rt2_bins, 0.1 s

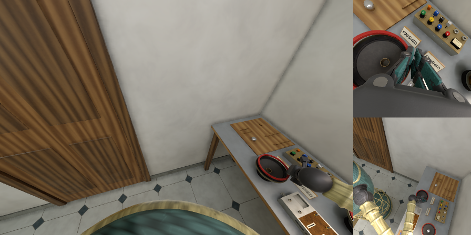R 574 -524 130, 57 -34 -75, -51 -86 0, 6. Base. Camera 133 19 776, 74 18 -65, 24 -97 0

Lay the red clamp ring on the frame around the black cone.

0 128 128 124 128 128 128 241 128 128 128
